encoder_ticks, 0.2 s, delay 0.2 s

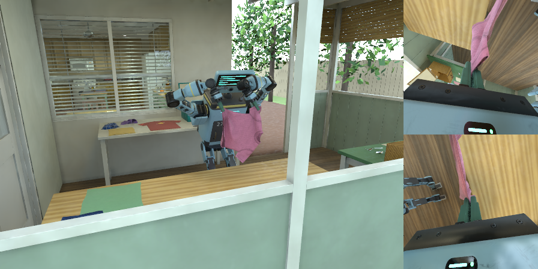R joints 155 53 -91 111 -59 85 157, 431 -187 1212, 23 34 -91, 97 -10 20, 3. L joints 160 8 -103 87 111 -112 -23, 462 80 1206, 23 48 -85, -97 10 -21, 3. Torso joints 412. Base. Camera 2146 -952 1547, -91 32 -26, 34 94 -2
3816,2656,1016,3313,1380,3016,3833,3,3870,2139,880,3041,3314,778,1787,3,412,0,0,2048

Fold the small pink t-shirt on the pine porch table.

3816,2657,1016,3313,1380,3016,3833,0,3870,2139,880,3041,3314,778,1787,0,412,0,0,2048
